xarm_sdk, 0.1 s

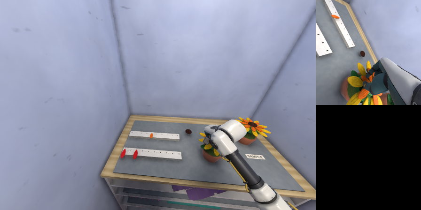R 441 -392 178, 3 -27 -96, 100 9 0, 4, tips 16 33 124, 16 59 126, 7 44 68, -10 41 60, -21 40 55. Base. Head -10 31. Camera 86 -21 678, 84 -15 -53, -17 -99 0
arm.set_servo_cartesian([440.9, -392.4, 178.5, -180.0, 16.0, 95.4])
arm.set_gripper_position(34)
arm.move_thumb(15.6, 32.7, 124.2)
arm.move_index(15.6, 59.2, 125.7)
arm.move_middle(6.6, 43.8, 67.7)
arm.move_ring(-9.8, 41.2, 60.3)
arm.move_little(-21.2, 40.1, 54.7)
base.move(0.0, 0.0, 0.0)
head.move(-9.9, 30.9)

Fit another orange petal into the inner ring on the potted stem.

arm.set_servo_cartesian([440.9, -392.7, 176.8, -180.0, 16.0, 95.4])
arm.set_gripper_position(0)
arm.move_thumb(15.8, 38.1, 122.7)
arm.move_index(15.7, 54.5, 124.4)
arm.move_middle(6.4, 43.6, 67.1)
arm.move_ring(-10.5, 41.0, 60.0)
arm.move_little(-20.9, 40.2, 54.3)
base.move(0.0, -0.1, 0.0)
head.move(-9.8, 30.9)
